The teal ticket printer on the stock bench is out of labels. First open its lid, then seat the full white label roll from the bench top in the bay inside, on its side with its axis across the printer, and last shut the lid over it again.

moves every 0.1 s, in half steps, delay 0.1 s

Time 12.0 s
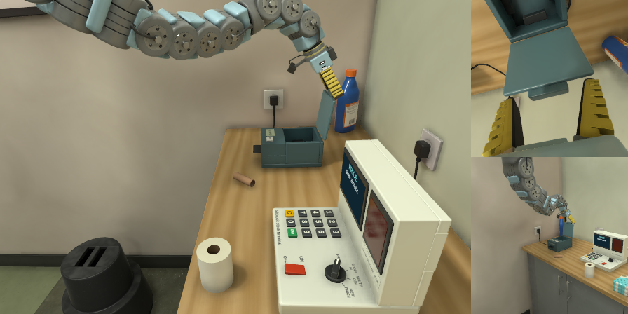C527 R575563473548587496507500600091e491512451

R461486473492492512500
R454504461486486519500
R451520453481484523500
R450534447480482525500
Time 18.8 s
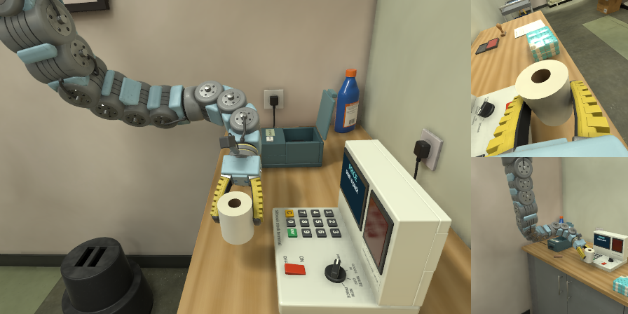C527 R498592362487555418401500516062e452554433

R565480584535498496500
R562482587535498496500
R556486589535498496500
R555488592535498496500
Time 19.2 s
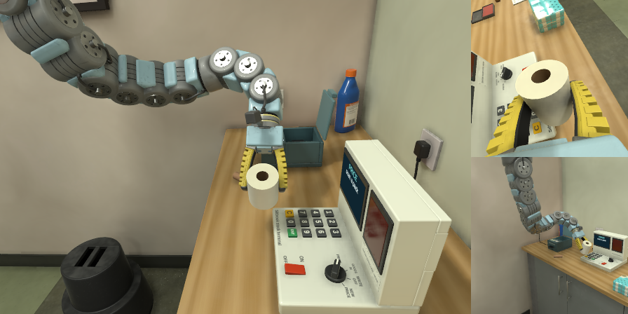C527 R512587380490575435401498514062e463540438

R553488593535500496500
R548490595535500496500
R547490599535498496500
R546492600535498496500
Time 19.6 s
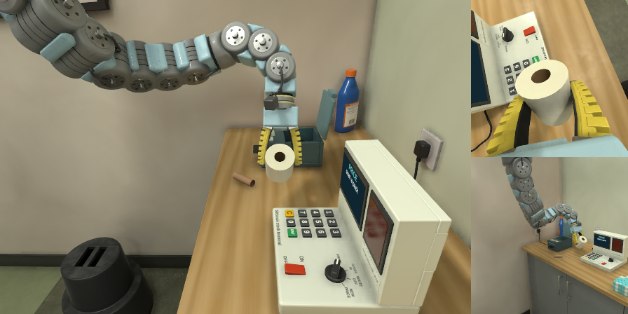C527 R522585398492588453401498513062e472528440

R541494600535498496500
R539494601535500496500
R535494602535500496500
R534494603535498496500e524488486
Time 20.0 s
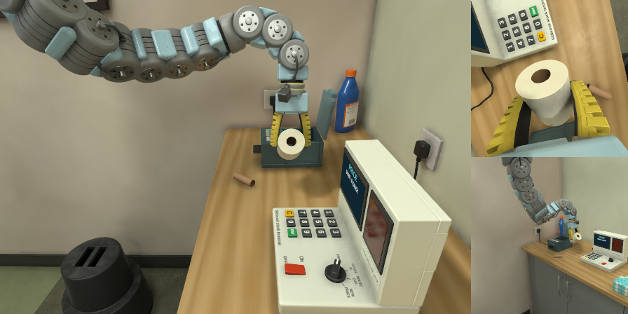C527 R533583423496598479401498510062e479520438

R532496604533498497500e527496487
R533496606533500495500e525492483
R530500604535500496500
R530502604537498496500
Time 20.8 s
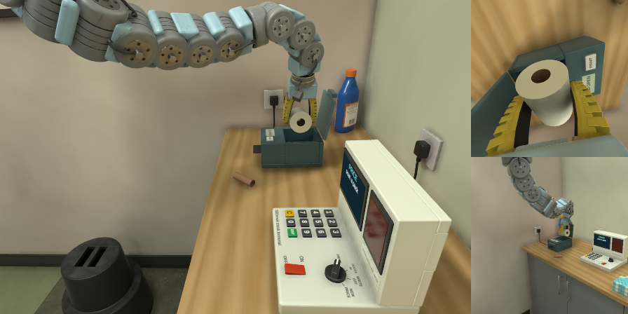C527 R547583468501596529400499507062e494515428

R509534522514502498500e517510482
R502526506e505510491
Re498504496
hold
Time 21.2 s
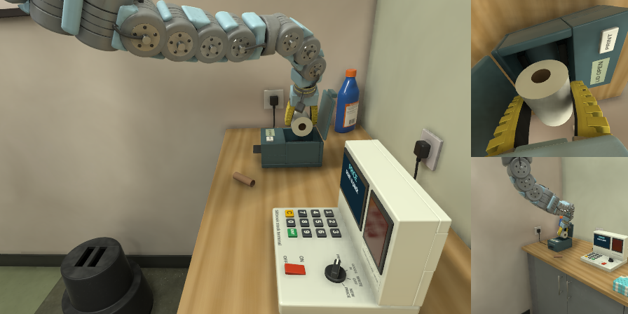C527 R550588476502592539400500506062e499516425

hold
R499500498500500500500
hold
R500510500
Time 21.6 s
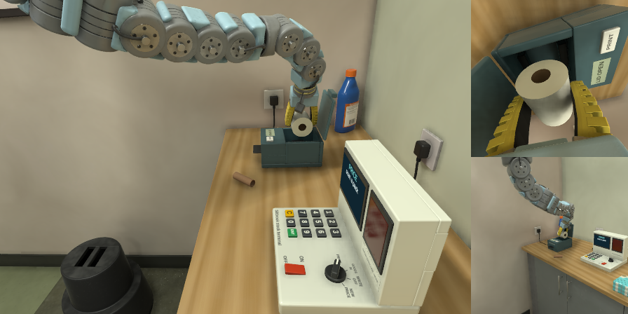C527 R549589476502592540400500507062e498516424

R503526501
R501536502
R500536500
R500532500
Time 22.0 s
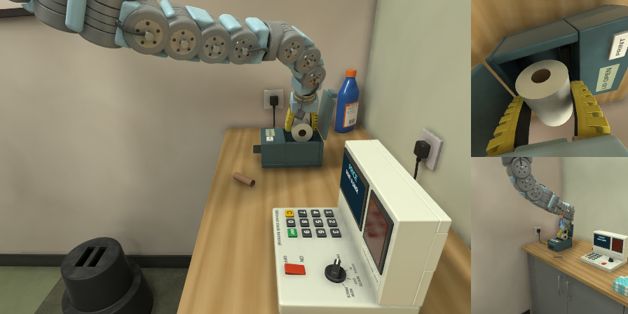C527 R550595476502592540400499506062e500517425

R500524500
R500516500
hold
hold
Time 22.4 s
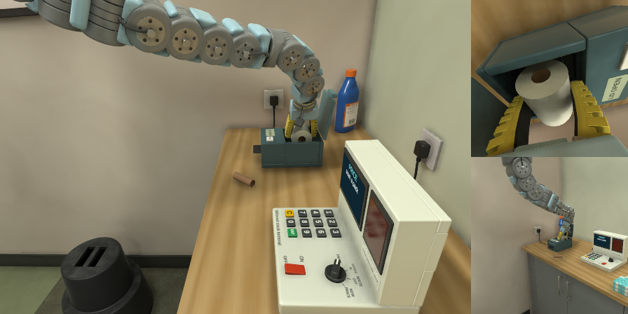C527 R550599476502592540400500507062e501519425

hold
hold
R500502500
R500506500
R498510501
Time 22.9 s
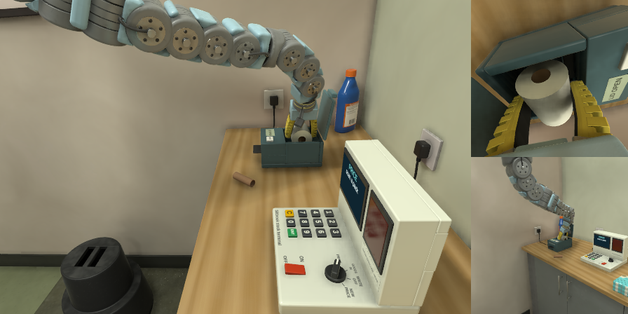C527 R550600476502592540400500507062e501519425

R500510500
R500510500
R502508499499500498500
R501510502
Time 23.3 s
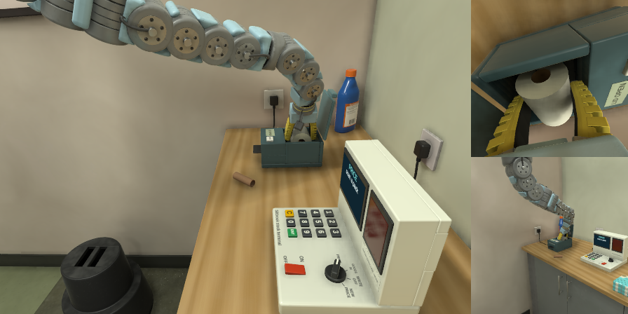C527 R549602476502592540400500507062e501520426

R501510502
R503508501
R504508498
R502510499
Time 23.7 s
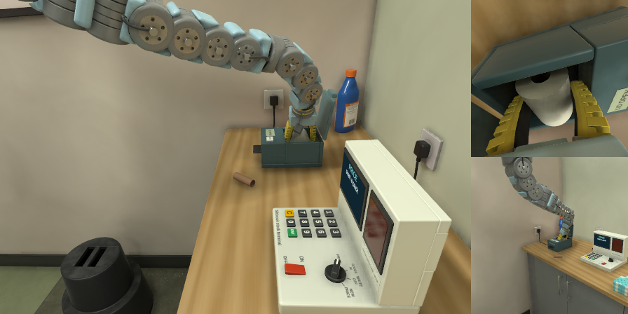C527 R549605476503592539400500507062e501521426

R500510500
R500510500
R500510500
R500510500
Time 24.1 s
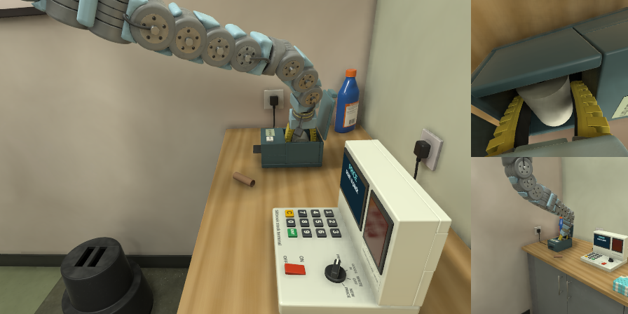C527 R549607476503592539400500507062e502522427

R500510500
R502510499
R500508500
R500498500
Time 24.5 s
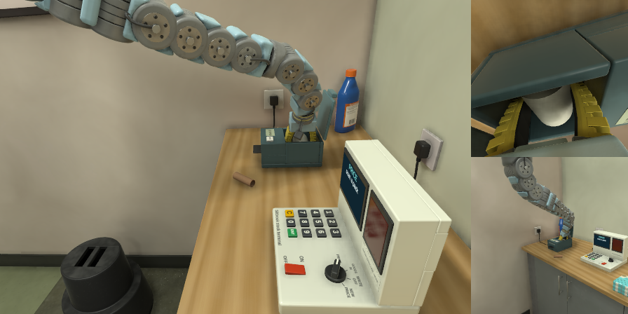C527 R549609476503592539400500507062e502523428

hold
hold
hold
hold
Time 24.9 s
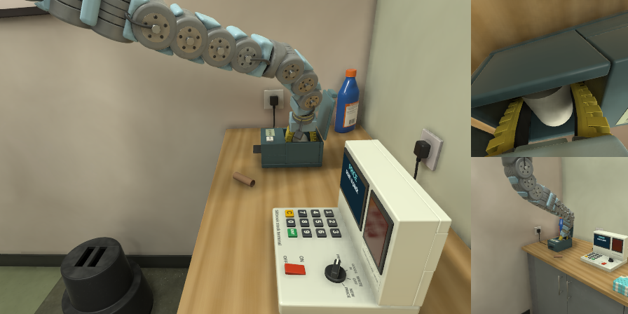C527 R549609476503592539400500507062e502523428

R500500500
R500500500500500500510
R500500500500500500508
hold
hold
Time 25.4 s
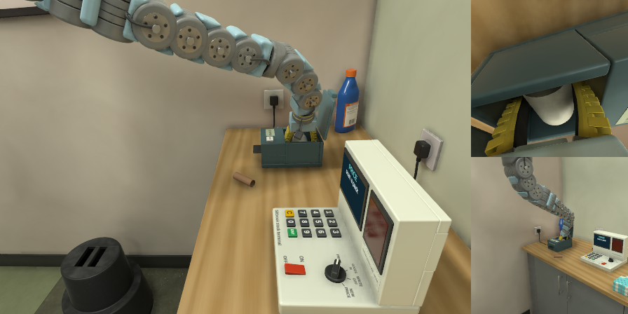C527 R549609476503592539400500507068e502523428

R500498500
R500486500
R500470500
R500450500
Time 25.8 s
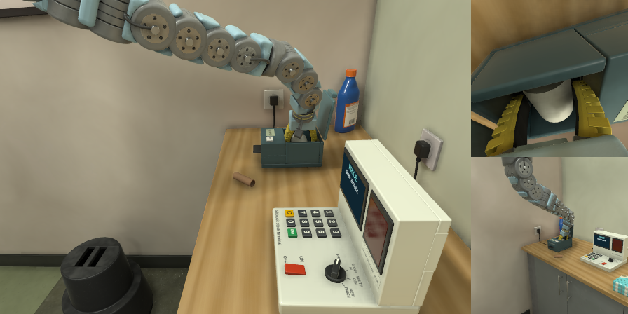C527 R549607476503592539400500507068e502523427

R501432502
R503420503501508502500e473488502
R505412502501518502500e464496517
R505418502499528503500e462492529
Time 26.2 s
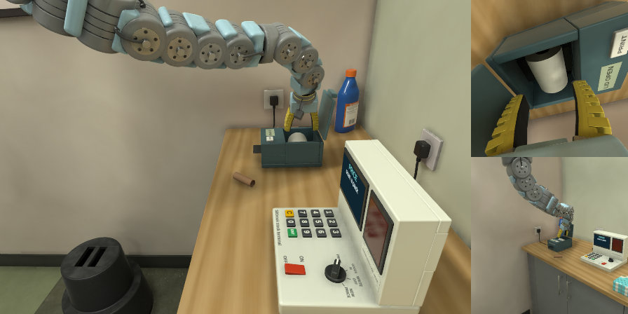C527 R550591476505592539401500511069e498520426

R510428503499534503500
R512438502499536503500
R513448501499536503500
R516452502499536503500
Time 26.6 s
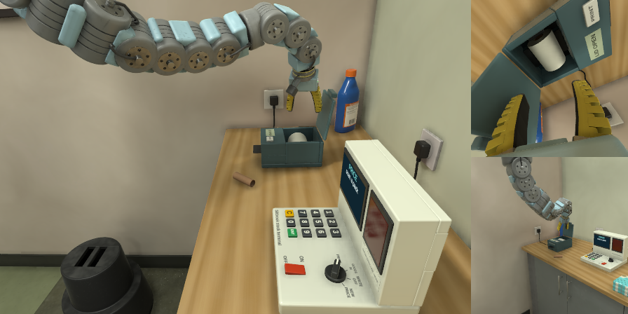C527 R552577476512592537406500533069e490518433

R518454501498536501500
R515458500496536502500
R517462499499536503515
R521464498498536501500
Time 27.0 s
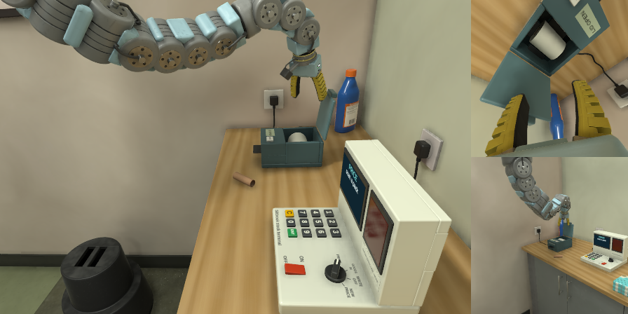C527 R556565476522593531420499561069e488515439

R520470496498536501500
R520474501498536501500
R520478496498536501500
R518480497499536503500
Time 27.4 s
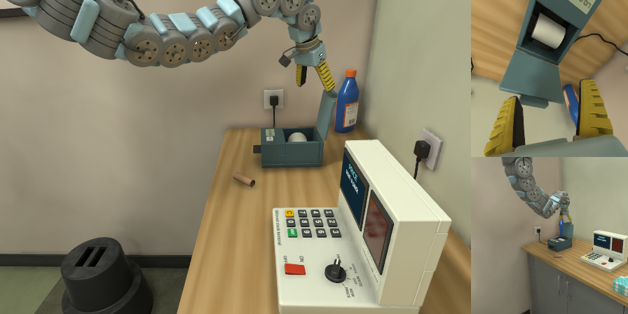C527 R560558476528593523440499580085e489511443

R520482496499536503500
R524482496498536501500
R524488496498534501500
R522494495498536501500
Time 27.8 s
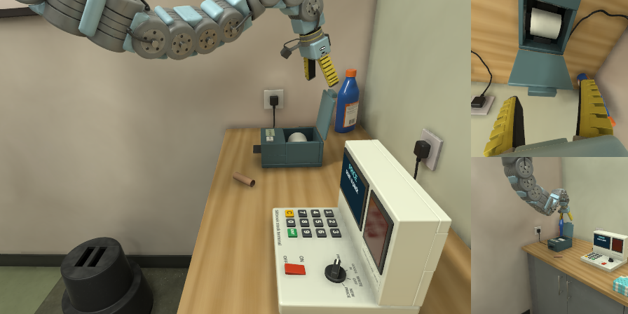C527 R565555475532594513465499594085e492506445

R523496497498536501500
R523502499498536501500
R524508496500534500500
R517514495500530500500
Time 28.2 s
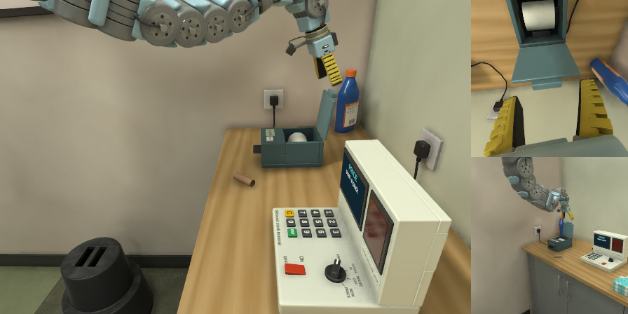C527 R570554474533594504488500599085e497502447

R517516493500524500500
R509512496500514500500
hold
hold
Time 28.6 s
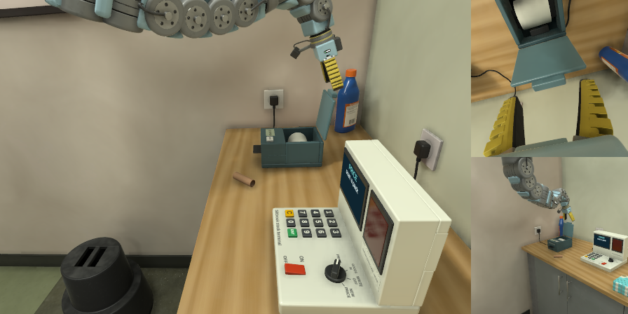C527 R573558473533594498507500600085e501500448

R500500500500500500500
hold
R501502502
R506514500
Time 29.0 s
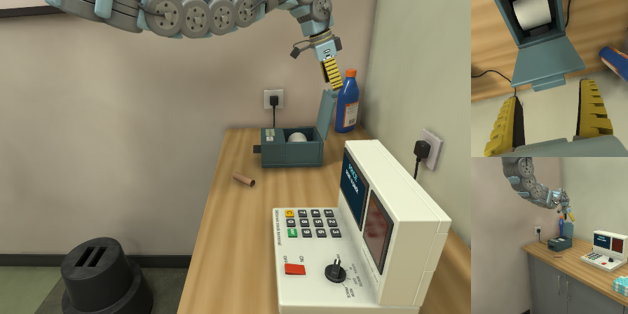C527 R573558473533594498507500600085e501500448

R513528499
R514532498
R511528500500500500500
R506522500
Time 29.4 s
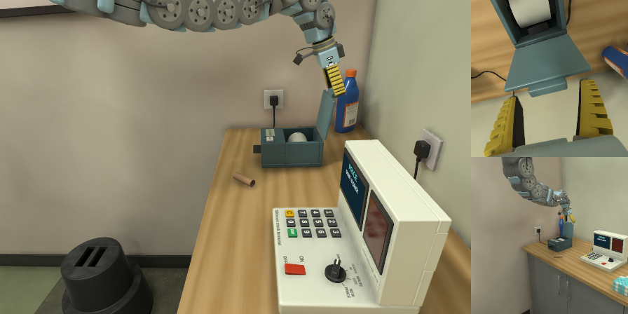C527 R576563473533594498507500600085e504499448

R504518498
hold
R500502500
R500500500
